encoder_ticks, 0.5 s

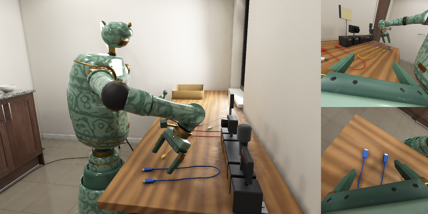R joints 98 71 -107 100 -122 124 132, 350 -418 71, -55 -1 -83, -46 84 30, 110. L joints -3 44 -6 119 139 -64 116, 380 155 116, 22 -97 -7, -98 -22 0, 110. Torso joints 262. Base. Camera 363 -1189 468, -2 97 -24, 100 1 -3
3159,2852,827,3183,660,3460,3550,110,2015,2544,1983,3403,3629,1325,3363,110,262,0,0,2048

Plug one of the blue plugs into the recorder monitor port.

3275,2866,680,3188,632,3490,3749,110,2015,2547,1985,3408,3628,1327,3366,110,260,0,0,2048
